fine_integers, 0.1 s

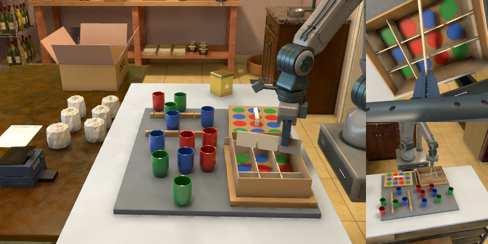R 371 198 140, 0 0 -100, -30 -95 0, 2. Base. Camera 612 1116 632, 3 -90 -43, -100 -4 0
37080,19775,13986,-31033,4724,65,150,0,0,0

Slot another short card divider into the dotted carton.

37081,19789,13376,-31028,4736,69,255,0,0,-1
